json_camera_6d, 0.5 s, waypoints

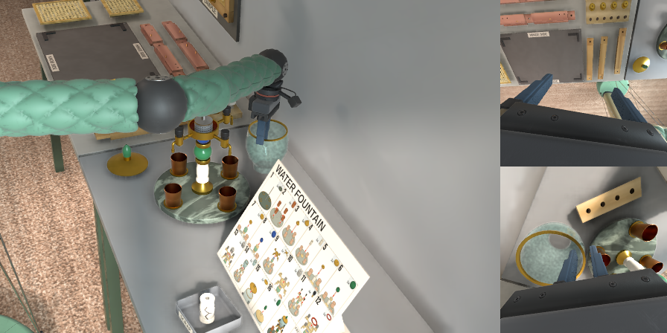R 33 -78 1913, -11 89 45, -32 40 -86, 24. L -382 -631 2055, -5 81 58, 11 59 -80, 110. Base. Camera 1185, 5 -81 -58
{"right": {"position": [0.033, -0.078, 1.913], "rotation": [0.941, 0.235, -0.244, -0.322, 0.396, -0.860], "gripper": 0.024}, "left": {"position": [-0.382, -0.631, 2.055], "rotation": [0.992, -0.024, 0.123, 0.114, 0.585, -0.803], "gripper": 0.110}, "base": [0.000, 0.000, 0.000]}

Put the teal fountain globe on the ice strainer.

{"right": {"position": [0.032, -0.071, 1.917], "rotation": [0.941, 0.234, -0.245, -0.323, 0.397, -0.859], "gripper": 0.024}, "left": {"position": [-0.383, -0.631, 2.055], "rotation": [0.992, -0.023, 0.123, 0.114, 0.585, -0.803], "gripper": 0.110}, "base": [0.000, 0.000, 0.000]}
